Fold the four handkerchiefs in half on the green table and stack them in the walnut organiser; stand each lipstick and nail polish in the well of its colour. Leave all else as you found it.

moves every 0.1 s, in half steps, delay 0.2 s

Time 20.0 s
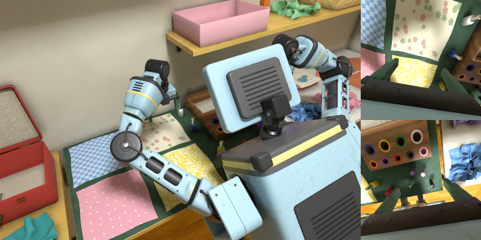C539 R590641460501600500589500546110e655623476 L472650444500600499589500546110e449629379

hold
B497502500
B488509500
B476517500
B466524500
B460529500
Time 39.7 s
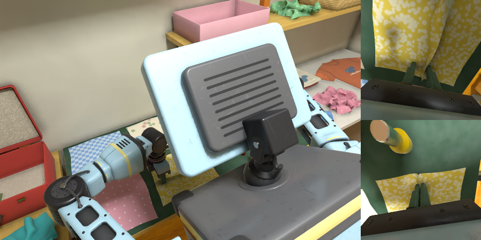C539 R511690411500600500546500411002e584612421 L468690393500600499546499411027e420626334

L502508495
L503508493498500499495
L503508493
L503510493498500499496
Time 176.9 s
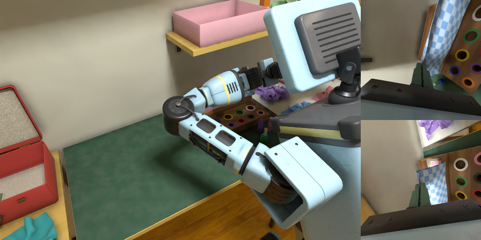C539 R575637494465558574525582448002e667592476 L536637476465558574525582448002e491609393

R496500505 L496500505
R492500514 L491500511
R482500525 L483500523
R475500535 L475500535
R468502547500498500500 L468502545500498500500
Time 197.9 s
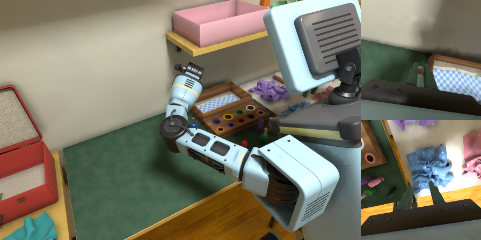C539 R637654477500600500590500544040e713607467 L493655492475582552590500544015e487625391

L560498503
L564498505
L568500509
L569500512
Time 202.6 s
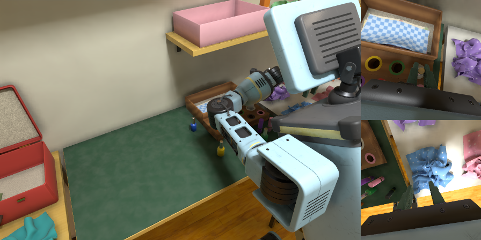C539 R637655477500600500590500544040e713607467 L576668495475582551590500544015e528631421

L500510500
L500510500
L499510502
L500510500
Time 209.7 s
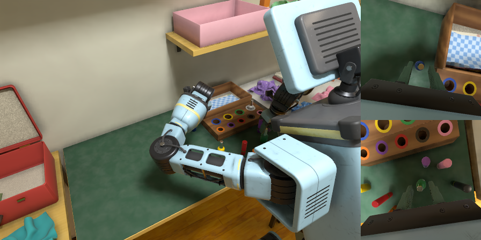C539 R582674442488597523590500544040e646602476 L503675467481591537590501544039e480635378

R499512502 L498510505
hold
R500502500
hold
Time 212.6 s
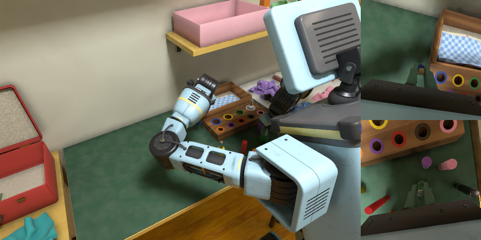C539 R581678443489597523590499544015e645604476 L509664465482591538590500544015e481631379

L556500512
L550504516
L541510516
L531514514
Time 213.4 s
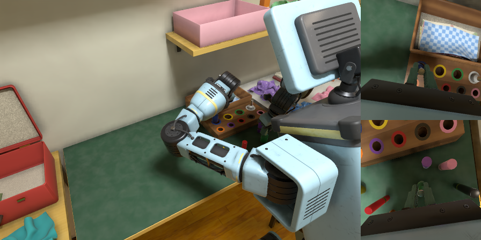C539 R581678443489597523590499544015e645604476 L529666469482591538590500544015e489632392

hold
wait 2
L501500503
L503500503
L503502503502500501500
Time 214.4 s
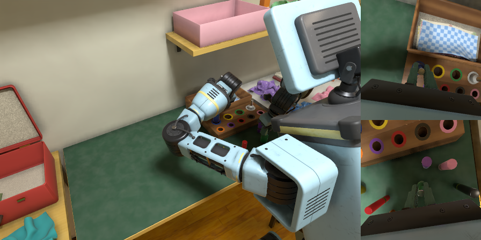C539 R581678443489597523590500544015e645604476 L530667470481590538590500544015e489632393

L500506500
L500508500
L500508500
L500508500
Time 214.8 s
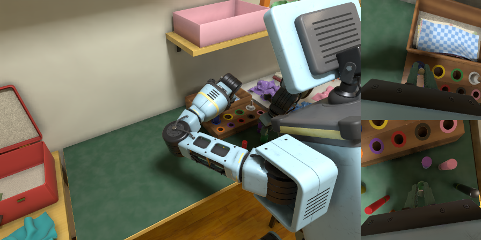C539 R581678443489597523590500544015e645604476 L530668470481590538590500544015e489633393

L500510500
L500510500
L500510500
L500510500
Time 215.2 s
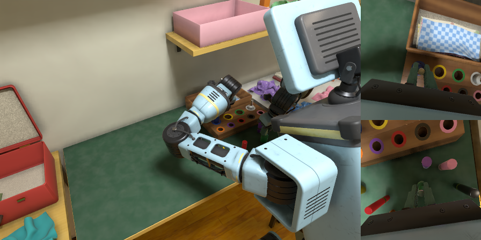C539 R581678443489597523590500544015e645604476 L530670470481590538590500544015e489634393

L500512500
L500512500
L500512500
L500512500
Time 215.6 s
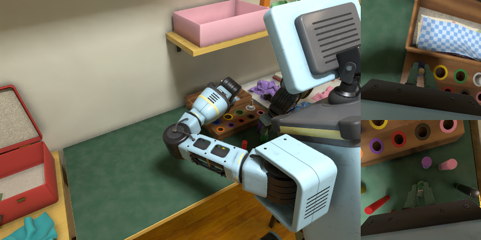C539 R581678443489597523590500544015e645604476 L530672470481590538590500544015e490635392

L500512500
L500510500
L500500500
hold
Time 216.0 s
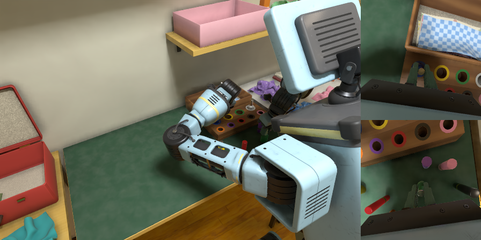C539 R581678443489597523590500544015e645604476 L530674470481590539590500544015e490637392

hold
hold
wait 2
L500500500500500500514
L500500500500500500503
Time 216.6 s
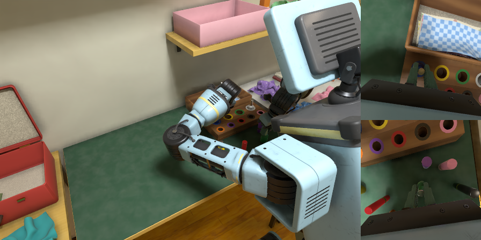C539 R581678443489597523590500544015e645604476 L530674470481590538590500544015e490637392

L500500500500500500515
hold
hold
hold
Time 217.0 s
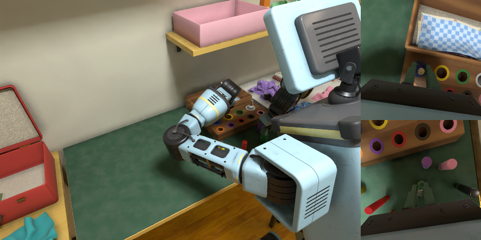C539 R581678443489597523590500544015e645604476 L530674470481590538590500544030e490637392

L500498500500500500505
L501494498
L502486495500500500504
L504474491
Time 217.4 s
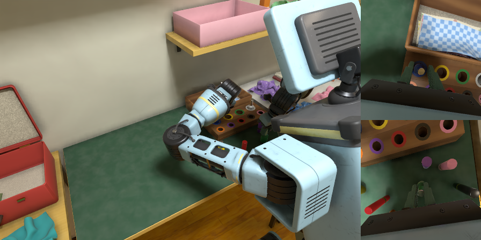C539 R581678443489597523590500544015e645604476 L530674470481590538590500544035e490636392

L506466487
L506464487
L505464489
L505464489
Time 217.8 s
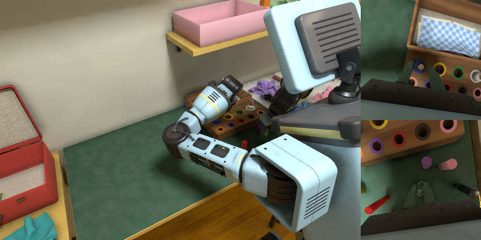C539 R581678443489597523590500544015e645604476 L531667468481590538590500544039e489634392

L507470490
L502482495
hold
hold
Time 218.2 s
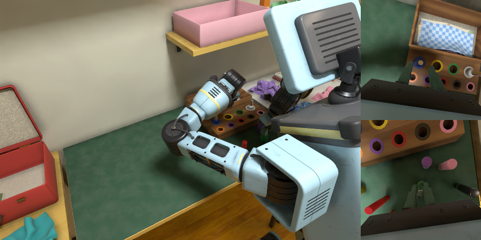C539 R581678443489597523590500544015e645604476 L532661466481590539590500544039e489631393

R500496500 L497500497
R500490500 L496498489498500499500
R500482500 L491494476496500498500
R500474500 L487492466496500498500
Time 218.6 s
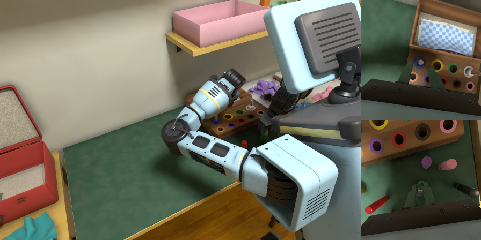C539 R581677443489597523590500544015e645603476 L531661465482591538590500544039e488631392

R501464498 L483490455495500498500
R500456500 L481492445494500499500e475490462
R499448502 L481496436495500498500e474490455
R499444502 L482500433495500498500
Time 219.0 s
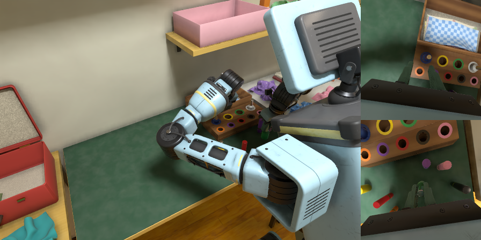C539 R581670443489597523590500544015e647599475 L528659455483592535590500544039e484630385

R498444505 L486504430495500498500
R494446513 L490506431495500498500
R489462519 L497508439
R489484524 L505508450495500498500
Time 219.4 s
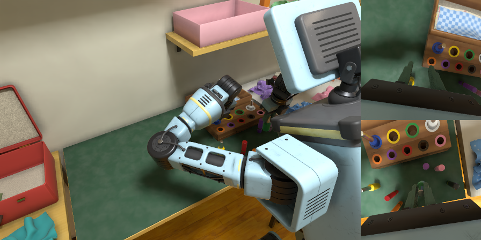C539 R581658444489597523590500544015e650593474 L525659441484594532590500544039e478630374

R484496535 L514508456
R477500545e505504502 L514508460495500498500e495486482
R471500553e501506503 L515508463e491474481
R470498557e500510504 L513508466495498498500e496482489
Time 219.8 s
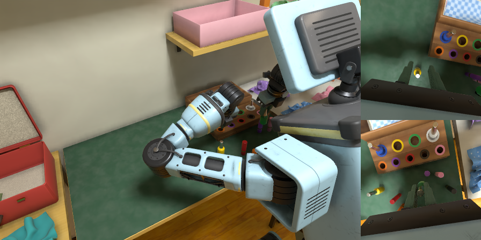C539 R578655450489597523590499544017e651594474 L527661431486595529590500544039e477630370

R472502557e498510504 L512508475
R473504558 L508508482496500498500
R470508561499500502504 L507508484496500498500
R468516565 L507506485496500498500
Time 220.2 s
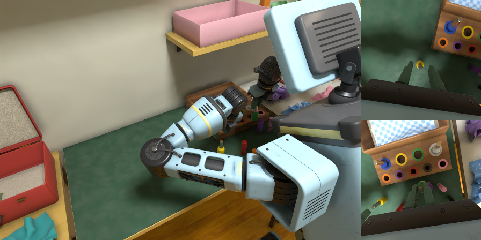C539 R571656464489597523590499544014e650596475 L529662424487596526590500545039e475627367

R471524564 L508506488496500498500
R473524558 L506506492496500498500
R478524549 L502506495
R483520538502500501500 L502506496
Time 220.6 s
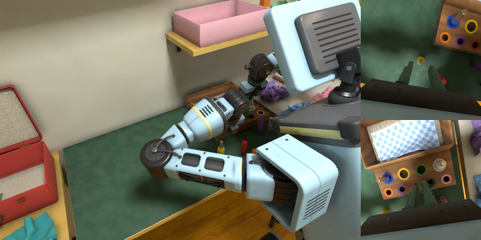C539 R565660477489597522590500544014e647601476 L531664422488596523589500545039e475628367

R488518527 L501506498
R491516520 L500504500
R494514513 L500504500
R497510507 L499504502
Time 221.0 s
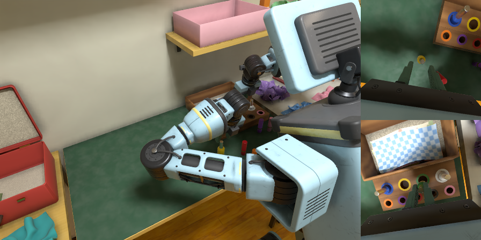C539 R562665484489597523590500544014e645605476 L531665421488597523590500545039e475629366

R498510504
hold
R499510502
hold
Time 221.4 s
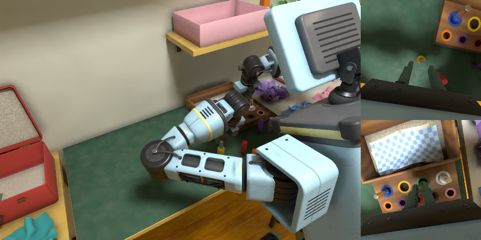C539 R561665485488597523590500544014e644605476 L531665421488597523590500545039e475629366

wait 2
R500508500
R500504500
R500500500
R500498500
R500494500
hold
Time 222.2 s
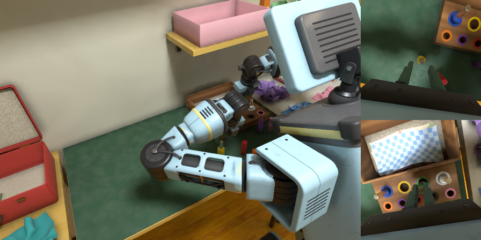C539 R561665485489597523590500544014e644605476 L531665422488597523589500545039e475629366

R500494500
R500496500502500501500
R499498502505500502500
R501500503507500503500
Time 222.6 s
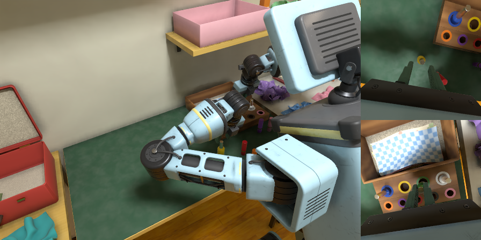C539 R561664485488597523590500544014e644605476 L531665422488597523590500545039e475629366

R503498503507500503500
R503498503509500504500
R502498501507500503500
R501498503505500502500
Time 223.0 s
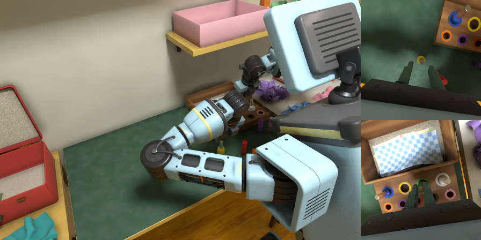C539 R561664486486595528590500544014e646604476 L531665422488597523590500545039e475629366

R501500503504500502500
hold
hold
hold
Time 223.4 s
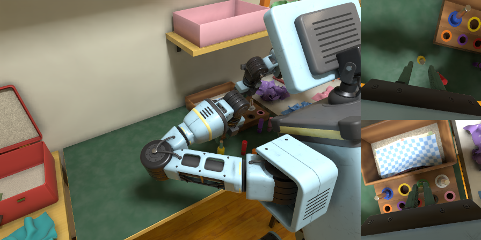C539 R562664486484593532590500544014e647604477 L531665422488597523590500545039e475629366

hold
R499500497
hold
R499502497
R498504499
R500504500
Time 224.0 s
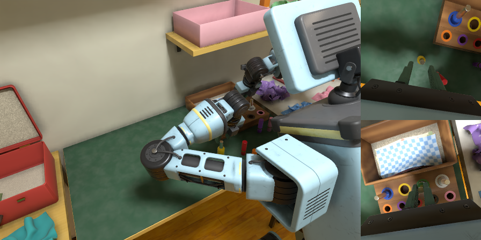C539 R562664486484593532590500544014e646604477 L531665422488597523590500545039e475629366

R500504500
R500506500
R500508500
R500508500
